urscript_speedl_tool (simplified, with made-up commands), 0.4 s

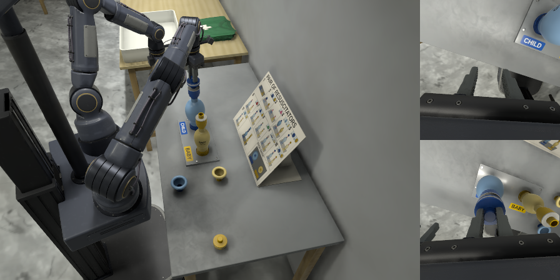R -79 735 1079, 0 100 0, 59 0 -81, 20. L -236 808 1192, 0 100 0, 44 0 -90, 42. Base. Camera 1749, -1 72 70, 100 1 0

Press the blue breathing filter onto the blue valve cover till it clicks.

right: speedl(in_tool([-0.002, 0.001, 0.039, 0.00, 0.00, 0.00]), a=5)
right: rq_move(235)
left: speedl(in_tool([-0.001, 0.000, -0.001, 0.00, 0.00, 0.00]), a=5)
left: rq_move(158)
set_base([0.000, 0.000, 0.000])
